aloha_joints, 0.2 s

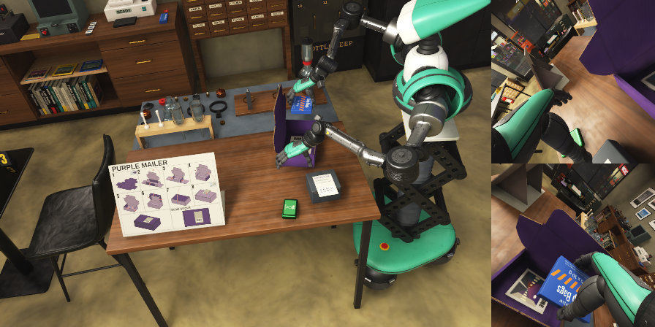R joints 111 29 -105 111 62 -78 88, 491 -30 1039, 2 -6 -100, 100 -4 2, 85, tips 15 -5 124, 21 95 126, 4 96 126, -12 96 122, -28 106 100. L joints 65 69 -71 116 47 -62 52, 506 259 951, 2 3 -100, -100 3 -2, 96, tips 15 15 121, 22 -109 122, 4 -110 124, -12 -110 120, -28 -107 100. Torso joints 301. Base. Camera 373 1442 2069, 20 -71 -67, -98 -16 -12
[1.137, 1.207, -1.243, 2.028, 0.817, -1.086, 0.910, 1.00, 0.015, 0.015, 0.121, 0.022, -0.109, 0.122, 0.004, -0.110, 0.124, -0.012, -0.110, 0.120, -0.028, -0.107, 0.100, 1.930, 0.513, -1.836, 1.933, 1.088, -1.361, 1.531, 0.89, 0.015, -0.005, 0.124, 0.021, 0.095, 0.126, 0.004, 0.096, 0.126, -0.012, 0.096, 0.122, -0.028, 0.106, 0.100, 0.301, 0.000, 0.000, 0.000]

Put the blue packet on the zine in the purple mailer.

[1.108, 1.312, -1.232, 1.965, 0.894, -0.962, 0.794, 1.00, 0.016, 0.015, 0.121, 0.022, -0.109, 0.122, 0.004, -0.110, 0.124, -0.012, -0.110, 0.120, -0.028, -0.108, 0.100, 1.856, 0.450, -1.904, 1.892, 0.990, -1.310, 1.610, 0.73, 0.015, 0.007, 0.126, 0.020, 0.088, 0.127, 0.004, 0.092, 0.126, -0.012, 0.094, 0.122, -0.028, 0.106, 0.100, 0.300, 0.000, 0.000, 0.000]
